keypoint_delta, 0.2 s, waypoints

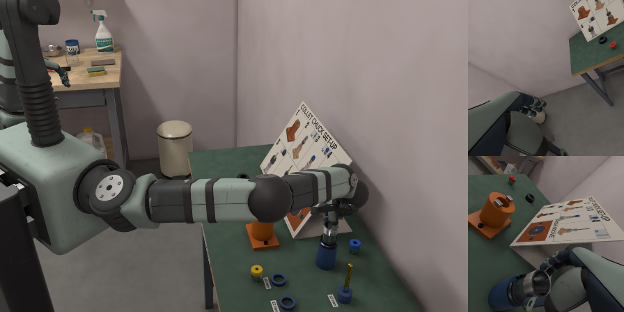R 264 758 905, 0 100 0, 1 0 100, 44, tips 13 10 105, 20 67 105, 5 66 105, -8 34 56. L -566 522 1284, 0 100 0, -63 0 -77, 81, tips 13 10 103, 18 -89 104, 3 -89 105, -11 -90 102. Base. Camera 895, 0 51 86, 100 -1 0

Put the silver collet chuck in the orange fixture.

R500500500500499508500499492t500504500i500495500m500495500r500500500 L499500500501500500501500500 B500500500
